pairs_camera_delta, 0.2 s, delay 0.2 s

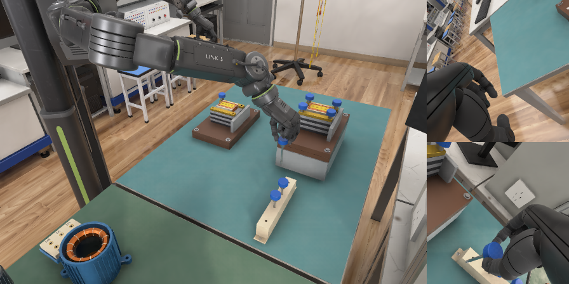R 180 -7 778, 3 81 58, 90 23 -38, 11, tips 13 22 104, 13 54 105, 6 38 53, -9 36 47, -18 35 43. L -32 -442 1363, 4 81 58, -96 -13 25, 16, tips 14 -20 90, 14 -59 92, 5 -36 62, -8 -34 55, -18 -33 50. Base. Camera 617, -3 -81 -58

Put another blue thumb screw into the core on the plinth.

R: position x=-59 y=-66 z=+74 rotation rx=-0.2 ry=-14.3 rz=-9.7 grip=-11 thumb thumb_x=+1 thumb_y=+17 thumb_z=-5 index index_x=+3 index_y=-17 index_z=-6 middle middle_x=+0 middle_y=+0 middle_z=+0 ring ring_x=+0 ring_y=+0 ring_z=+0 little little_x=+0 little_y=+0 little_z=+0 | L: position x=+0 y=+0 z=+0 rotation rx=+0.0 ry=+0.0 rz=+0.0 grip=-1 thumb thumb_x=+0 thumb_y=+0 thumb_z=+0 index index_x=+0 index_y=+1 index_z=+0 middle middle_x=+0 middle_y=+0 middle_z=+0 ring ring_x=+0 ring_y=+0 ring_z=+0 little little_x=+0 little_y=+0 little_z=-1 | base forward=+0 left=+0 turn_left=+0.0
